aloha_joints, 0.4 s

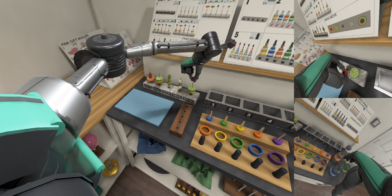R joints 71 56 -41 132 61 -103 58, 442 -177 281, 0 0 -100, 100 0 0, 96, tips 15 -12 123, 21 106 124, 4 106 125, -13 107 122, -28 104 102. L joints 101 35 -99 74 57 -86 101, 660 260 158, 6 -4 -100, -53 -85 0, 7, tips 15 -30 124, 15 -62 126, 6 -44 68, -10 -41 61, -22 -40 55. Torso joints 236. Base. Head 41 35. Camera 125 57 515, 53 53 -66, 65 -76 -9
[1.759, 0.614, -1.721, 1.284, 0.997, -1.493, 1.755, 0.08, 0.015, -0.030, 0.124, 0.015, -0.062, 0.126, 0.006, -0.044, 0.068, -0.010, -0.041, 0.061, -0.022, -0.040, 0.055, 1.247, 0.978, -0.721, 2.305, 1.066, -1.797, 1.018, 1.00, 0.015, -0.012, 0.123, 0.021, 0.106, 0.124, 0.004, 0.106, 0.125, -0.013, 0.107, 0.122, -0.028, 0.104, 0.102, 0.236, 0.000, 0.000, 0.000, 0.713, 0.617]

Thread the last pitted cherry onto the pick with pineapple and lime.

[1.754, 0.598, -1.718, 1.253, 0.994, -1.482, 1.745, 0.00, 0.016, -0.035, 0.123, 0.016, -0.056, 0.125, 0.006, -0.044, 0.069, -0.010, -0.041, 0.061, -0.021, -0.040, 0.055, 1.246, 0.978, -0.720, 2.304, 1.066, -1.796, 1.017, 1.00, 0.015, -0.012, 0.123, 0.021, 0.106, 0.124, 0.004, 0.106, 0.125, -0.013, 0.107, 0.122, -0.028, 0.104, 0.102, 0.236, 0.000, 0.000, 0.000, 0.712, 0.617]
